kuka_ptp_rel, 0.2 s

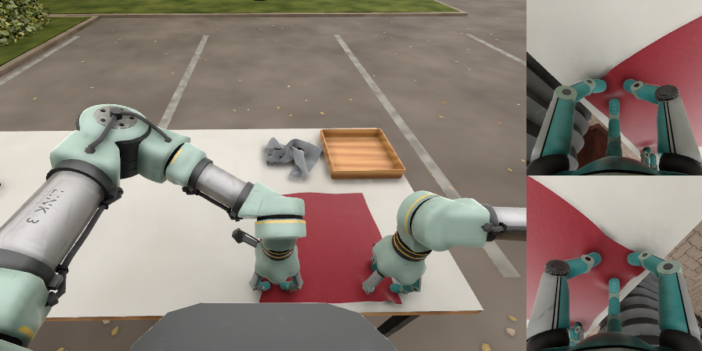R joints 81 61 -105 135 97 -92 -75, 333 -265 835, 0 0 -100, -100 0 0, 45, tips 0 -31 147, 26 15 146, -26 15 146. L joints 89 6 -112 117 -126 84 89, 334 -27 834, 0 0 -100, 100 1 0, 29, tips 0 24 146, 19 -11 145, -19 -11 145. Torso joints 360. Base. Head 0 45. Camera 106 -1 1397, 71 0 -71, 0 -100 0

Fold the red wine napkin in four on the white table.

R: PTP_REL {A1 -0.09, A2 0.03, A3 0.02, A4 -0.13, A5 -0.07, A6 0.06, A7 -0.17}
R: GRIP(19.7)
R: SET_thumb({thumb_x 0.0, thumb_y 6.2, thumb_z -2.0})
R: SET_index({index_x -7.6, index_y -4.4, index_z -3.0})
R: SET_middle({middle_x 7.5, middle_y -4.6, middle_z -3.0})
L: PTP_REL {A1 -0.03, A2 0.03, A3 -0.03, A4 -0.04, A5 -0.02, A6 -0.03, A7 -0.05}
L: GRIP(42.5)
L: SET_thumb({thumb_x 0.0, thumb_y 4.0, thumb_z 0.2})
L: SET_index({index_x 3.9, index_y -2.3, index_z 0.3})
L: SET_middle({middle_x -5.1, middle_y -2.5, middle_z 0.6})
